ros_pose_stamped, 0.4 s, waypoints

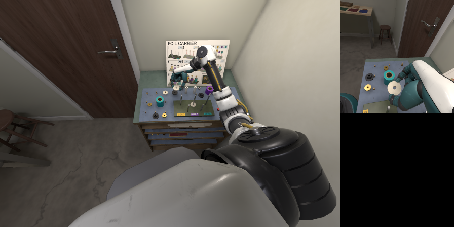R 472 -269 178, -28 35 -89, 79 62 0, 18, tips 15 24 124, 15 69 125, 7 45 64, -10 43 57, -22 42 51. Base. Camera 58 -34 672, 47 -22 -86, -42 -91 0
pose: {position: {x: 0.4720, y: -0.2688, z: 0.1778}, orientation: {x: -0.425, y: -0.875, z: -0.101, w: 0.209}}
gripper: {position: 0.0182}
thumb: {thumb_x: 0.0151, thumb_y: 0.0236, thumb_z: 0.1243}
index: {index_x: 0.0148, index_y: 0.0687, index_z: 0.1251}
middle: {middle_x: 0.0066, middle_y: 0.0450, middle_z: 0.0636}
ring: {ring_x: -0.0101, ring_y: 0.0429, ring_z: 0.0565}
little: {little_x: -0.0219, little_y: 0.0415, little_z: 0.0514}
base: {forward: 0.0000, left: 0.0000, turn_left: 0.000}

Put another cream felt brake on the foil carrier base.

pose: {position: {x: 0.4445, y: -0.2923, z: 0.1607}, orientation: {x: -0.401, y: -0.885, z: -0.097, w: 0.216}}
gripper: {position: 0.0033}
thumb: {thumb_x: 0.0151, thumb_y: 0.0296, thumb_z: 0.1233}
index: {index_x: 0.0158, index_y: 0.0627, index_z: 0.1241}
ring: {ring_x: -0.0098, ring_y: 0.0424, ring_z: 0.0570}
little: {little_x: -0.0216, little_y: 0.0415, little_z: 0.0514}
base: {forward: 0.0000, left: -0.0001, turn_left: 0.000}
